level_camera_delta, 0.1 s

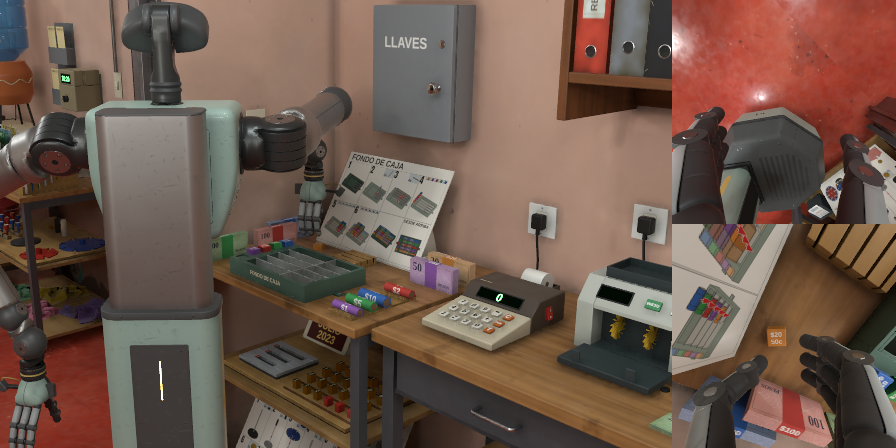R -67 649 2330, -1 100 -1, -27 -1 -96, 36, tips 0 -28 145, 23 26 147, 0 26 147, -23 27 147. L -727 1010 1779, 0 100 0, 23 0 97, 126, tips 0 76 145, 23 -74 147, 0 -74 147, -23 -74 147. Base. Camera 1518, 0 26 96, 100 0 0

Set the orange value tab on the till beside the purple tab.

R506519507501505499501i500500500m500499500r500500500 L500500500500500500500 B500500500
